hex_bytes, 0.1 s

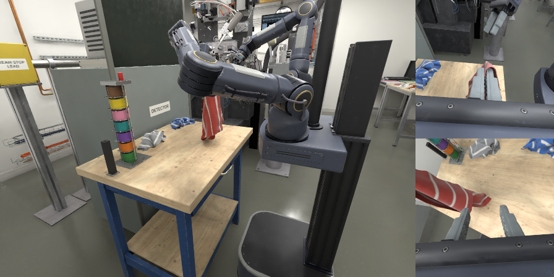R 116 73 1182, -60 73 -33, 0 41 91, 48. L -9 2 964, 39 45 80, 90 0 -44, 2. Base. Camera 1247, -1 37 93, 100 3 0

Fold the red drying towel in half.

7C282E8598838537648DC82F8037E37FF7DE7FDFFF800800800
